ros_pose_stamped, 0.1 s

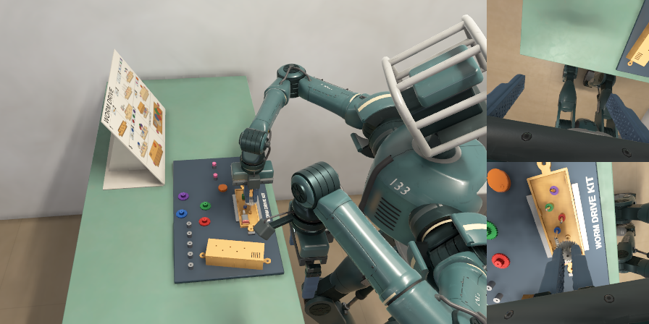R 393 -210 82, 0 0 -100, -100 -1 0, 11. L 359 208 327, 0 0 -100, 0 -100 0, 110. Base. Camera 544 720 1047, -10 -74 -66, -99 11 2
right_pose: {position: {x: 0.3928, y: -0.2102, z: 0.0822}, orientation: {x: 0.709, y: -0.705, z: 0.001, w: 0.001}}
right_gripper: {position: 0.0113}
left_pose: {position: {x: 0.3590, y: 0.2078, z: 0.3266}, orientation: {x: 1.000, y: 0.000, z: 0.000, w: 0.000}}
left_gripper: {position: 0.1100}
base: {forward: 0.0000, left: 0.0000, turn_left: 0.000}

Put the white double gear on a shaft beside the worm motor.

right_pose: {position: {x: 0.3927, y: -0.2092, z: 0.0752}, orientation: {x: 0.709, y: -0.705, z: 0.002, w: 0.001}}
right_gripper: {position: 0.0000}
base: {forward: -0.0001, left: -0.0001, turn_left: 0.000}
